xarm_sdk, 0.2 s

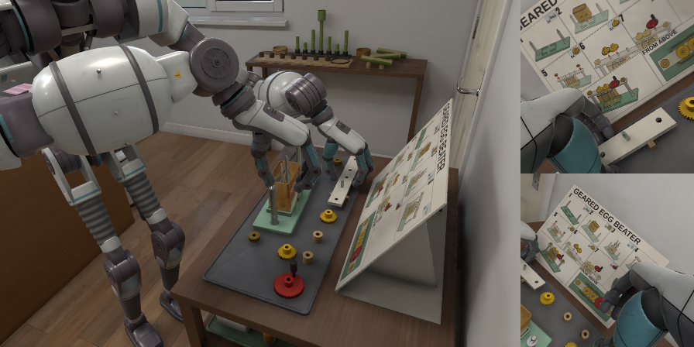R 718 50 207, 0 0 -100, 86 51 0, 38, tips 21 29 153, 34 87 155, 9 87 154. L 679 355 35, 3 1 -100, -95 -30 -3, 43, tips 22 -26 153, 33 -90 154, 9 -89 154. Base. Camera 1102 -402 605, -59 60 -54, 74 67 -6
right.set_servo_cartesian([718.2, 50.0, 207.3, -179.9, 0.2, 120.8])
right.set_gripper_position(271)
right.move_thumb(21.3, 28.8, 152.7)
right.move_index(33.6, 87.2, 154.5)
right.move_middle(8.9, 87.1, 154.2)
left.set_servo_cartesian([679.0, 354.5, 35.3, -178.1, 0.0, -72.7])
left.set_gripper_position(305)
left.move_thumb(21.6, -26.3, 153.1)
left.move_index(33.4, -89.8, 154.3)
left.move_middle(8.7, -89.1, 154.3)
base.move(0.0, 0.0, 0.0)

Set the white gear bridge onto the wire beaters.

right.set_servo_cartesian([718.0, 50.0, 207.5, -179.9, 0.3, 120.8])
right.set_gripper_position(272)
right.move_thumb(21.3, 28.0, 152.8)
right.move_index(33.6, 87.3, 154.5)
right.move_middle(9.6, 87.1, 154.2)
left.set_servo_cartesian([678.9, 354.1, 35.9, -177.9, 0.0, -72.8])
left.set_gripper_position(295)
left.move_thumb(21.6, -25.3, 153.1)
left.move_index(33.4, -89.8, 155.3)
left.move_middle(8.7, -88.9, 154.3)
base.move(0.0, 0.2, 0.0)
